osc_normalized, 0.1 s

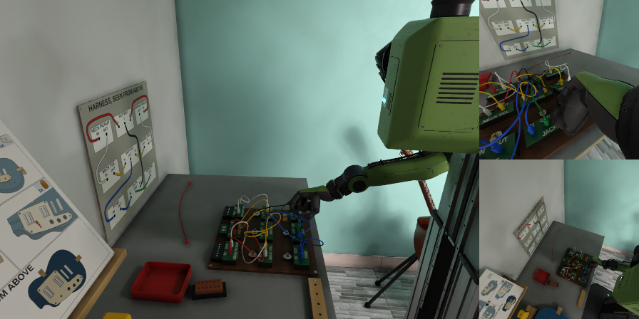R 300 -176 858, 41 49 -77, 80 -60 4, 0, tips 18 35 106, 20 55 108, 7 46 62, -10 43 55. Base. Camera 287 682 1412, 21 -90 -38, -98 -22 -2

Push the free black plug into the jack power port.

[-0.003, -0.001, -0.010, 0.000, 0.000, 0.000, 1.00, 0.000, 0.000, 0.000, 0.000, 0.000, 0.000, 0.000, 0.000, 0.000, 0.000, 0.000, 0.000, 0.000, 0.000, 0.000]
